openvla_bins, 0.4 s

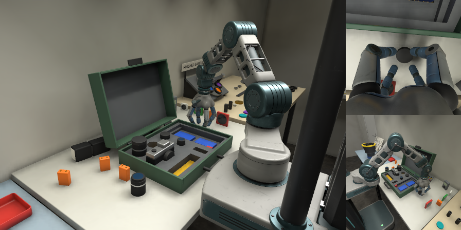R 141 42 1301, -4 93 38, -24 -38 89, 54, tips 0 -37 158, 36 0 157, 0 36 158, -37 0 158. Base. Camera 563, 4 -92 -38

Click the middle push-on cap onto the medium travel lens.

126 134 130 128 128 128 86 128 128 128 128 128 128 128 128 128 128 128 128 128 128 128
